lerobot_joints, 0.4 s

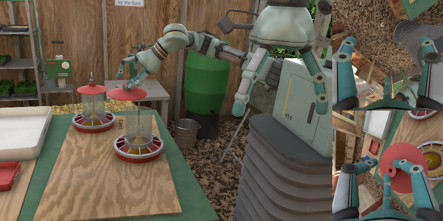R joints 106 56 -90 113 -146 95 37, 601 -303 331, 70 -8 -70, -70 8 -71, 38, tips 0 -34 146, 20 11 148, -21 11 148. L joints 140 48 -97 101 -108 146 -89, 369 262 467, 0 0 -100, 0 -100 0, 142, tips 0 82 147, 71 -41 147, -71 -41 147. Torso joints 408. Base. Camera 617 672 616, -16 -91 -37, -99 15 5
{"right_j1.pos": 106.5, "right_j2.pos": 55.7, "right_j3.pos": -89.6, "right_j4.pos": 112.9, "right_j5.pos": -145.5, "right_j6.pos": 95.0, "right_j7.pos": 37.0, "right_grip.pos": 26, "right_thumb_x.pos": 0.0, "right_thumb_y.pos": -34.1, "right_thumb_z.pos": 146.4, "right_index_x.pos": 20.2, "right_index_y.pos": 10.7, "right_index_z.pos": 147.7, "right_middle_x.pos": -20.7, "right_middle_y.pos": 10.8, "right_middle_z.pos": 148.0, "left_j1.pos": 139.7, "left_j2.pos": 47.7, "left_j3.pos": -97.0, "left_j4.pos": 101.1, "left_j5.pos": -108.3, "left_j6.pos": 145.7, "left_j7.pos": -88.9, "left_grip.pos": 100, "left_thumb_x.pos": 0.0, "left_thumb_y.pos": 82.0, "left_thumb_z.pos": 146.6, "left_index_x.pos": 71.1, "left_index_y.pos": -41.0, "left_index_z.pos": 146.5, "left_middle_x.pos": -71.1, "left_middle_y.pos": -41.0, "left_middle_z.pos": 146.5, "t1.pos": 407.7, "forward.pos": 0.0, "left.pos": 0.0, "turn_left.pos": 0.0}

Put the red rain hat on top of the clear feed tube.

{"right_j1.pos": 103.8, "right_j2.pos": 67.0, "right_j3.pos": -90.0, "right_j4.pos": 121.9, "right_j5.pos": -147.7, "right_j6.pos": 93.7, "right_j7.pos": 38.2, "right_grip.pos": 16, "right_thumb_x.pos": 0.0, "right_thumb_y.pos": -34.4, "right_thumb_z.pos": 146.1, "right_index_x.pos": 1.9, "right_index_y.pos": 8.4, "right_index_z.pos": 140.6, "right_middle_x.pos": -1.8, "right_middle_y.pos": 9.8, "right_middle_z.pos": 140.9, "left_j1.pos": 139.6, "left_j2.pos": 47.6, "left_j3.pos": -97.2, "left_j4.pos": 100.9, "left_j5.pos": -108.4, "left_j6.pos": 145.6, "left_j7.pos": -89.0, "left_grip.pos": 100, "left_thumb_x.pos": 0.0, "left_thumb_y.pos": 82.0, "left_thumb_z.pos": 146.6, "left_index_x.pos": 71.1, "left_index_y.pos": -41.0, "left_index_z.pos": 146.5, "left_middle_x.pos": -71.1, "left_middle_y.pos": -41.0, "left_middle_z.pos": 146.5, "t1.pos": 407.6, "forward.pos": -0.1, "left.pos": 0.0, "turn_left.pos": 0.0}
